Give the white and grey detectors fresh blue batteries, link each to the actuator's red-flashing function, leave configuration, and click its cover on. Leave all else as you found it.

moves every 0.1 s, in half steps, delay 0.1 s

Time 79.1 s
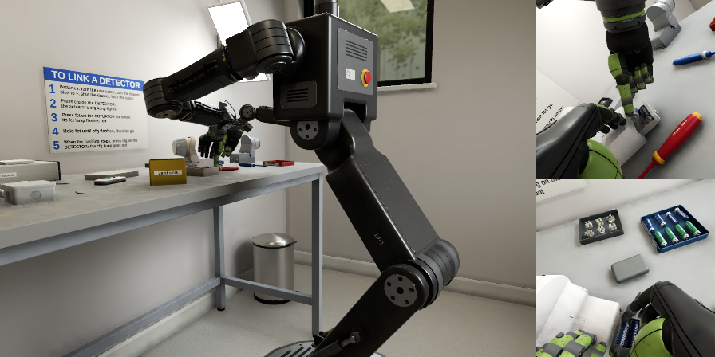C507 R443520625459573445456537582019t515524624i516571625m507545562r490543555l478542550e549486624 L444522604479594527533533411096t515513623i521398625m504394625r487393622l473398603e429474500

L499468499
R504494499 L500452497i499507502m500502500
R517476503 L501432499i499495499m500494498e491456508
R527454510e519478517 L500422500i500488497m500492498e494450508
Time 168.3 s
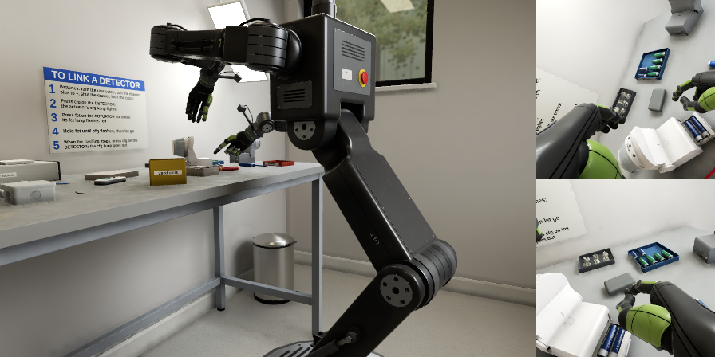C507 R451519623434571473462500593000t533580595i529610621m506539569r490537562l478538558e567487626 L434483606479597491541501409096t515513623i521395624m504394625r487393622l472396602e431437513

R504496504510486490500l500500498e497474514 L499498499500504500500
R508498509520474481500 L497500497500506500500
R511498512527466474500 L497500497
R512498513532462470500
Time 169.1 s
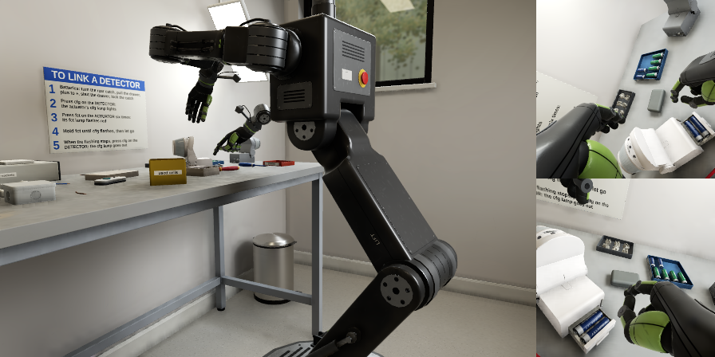C507 R456520628470593479428492568000t533578594i529610621m506540564r490537559l478537554e564473632 L434483606479597492538500408096t515513623i521395624m504394625r487393622l472396602e430437513

R515502510529458481500e493468507
R518502513524456488500
R522504517520452495500
R524506516516450502500
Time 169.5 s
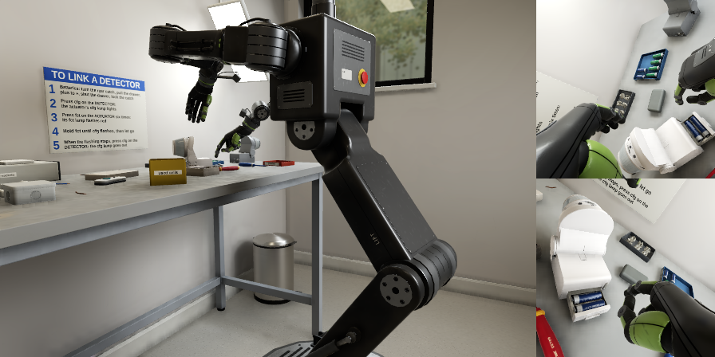C507 R460522632490599495407493535000t533578594i529610621m506540564r490537559l478537554e564465634 L434483606479597492538500408096t515513623i521395624m504394625r487393622l472396602e430437513

R524504516508452509500
R522504515504452513500
R521504516503454514500
R521504516502456517500e520534492
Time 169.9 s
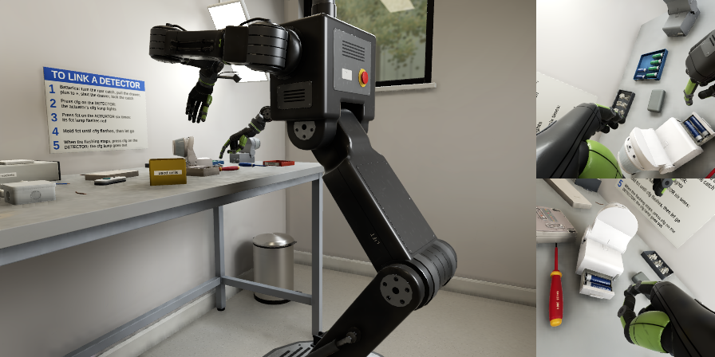C507 R465523636486599497401486503000t533578594i529610621m506540564r490537559l478537554e569464634 L434483606479597492538500408096t515513623i521395624m504394625r487393622l472396602e430437513

R521504516501458518500e514554486
R519504515501460516500e502556484
R517502509500464514500
R510500502500478508500
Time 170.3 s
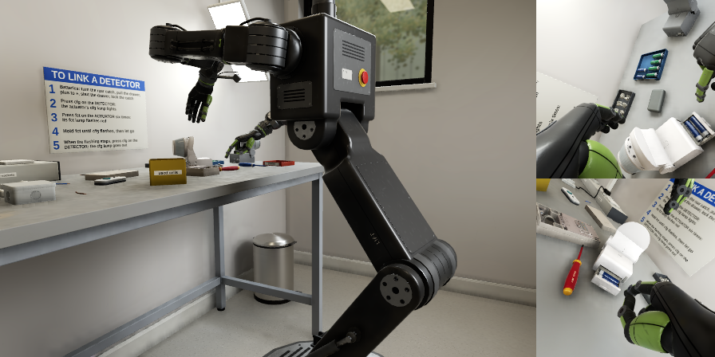C507 R469524640474596491409473470000t533578594i529610621m506540564r490537559l478537554e573475631 L434483606479597492538500408096t515513623i521395624m504394625r487393622l472396602e430437513

R503498500500492503500
hold
hold
L511512517500502500500
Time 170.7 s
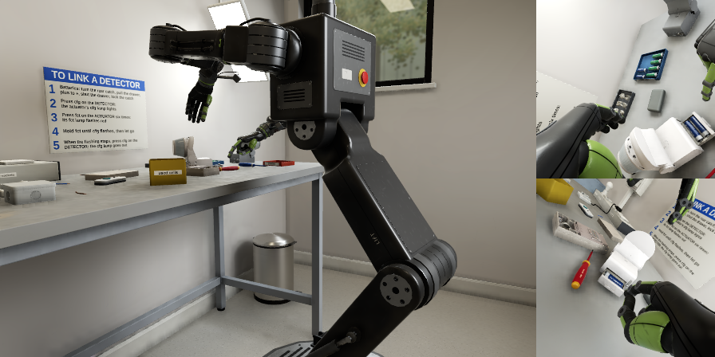C507 R470525641472595489412470464000t533578594i529610621m506540564r490537559l478537554e572476631 L434483606479597492538500408096t515513623i521395624m504394625r487393622l472396602e430437513

L522528537
L527548551
L527562557500502500500
L515576536
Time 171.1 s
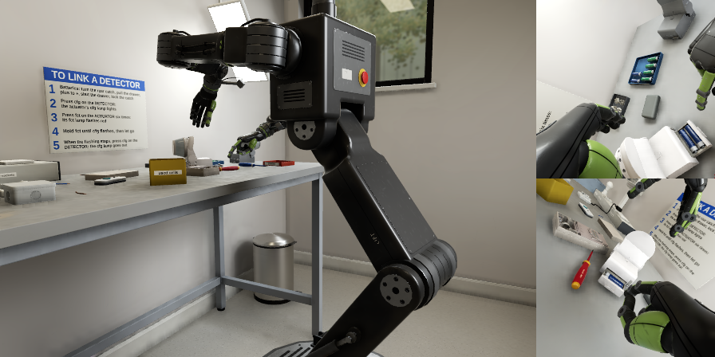C507 R470525641473596489412470464000t533578594i529610621m506540564r490537559l478537554e572476631 L438490614479597491538500407096t515513623i521395624m504394625r487393622l472396602e435441520

L498584510e511546517
L489580494e501542501
L487570490e501534501
L490560490500500500500e501534499
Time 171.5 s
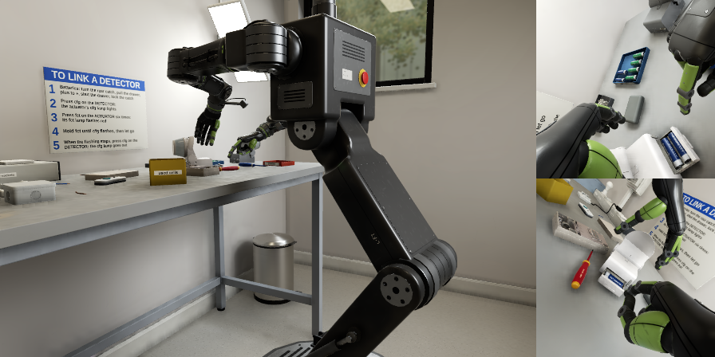C507 R470525641473596489412470464000t533578594i529610621m506540564r490537559l478537554e572476631 L439507619479597491537500407096t515513623i521395624m504394625r487393622l472396602e438451525

L490552493e503532500
L492550491
L493536493
L496522496
